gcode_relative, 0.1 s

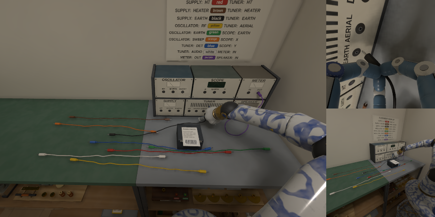R 655 -79 46, 64 13 -76, -76 23 -61, 0, tips 0 -8 131, 8 2 134, -8 2 134. Base. Head 1 39. Camera 26 153 619, 78 2 -63, 2 -100 0

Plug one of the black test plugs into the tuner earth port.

G91 G1 X0.5 Y0.0 Z-0.1 A0.0 B-0.3 C0.5 S9.2
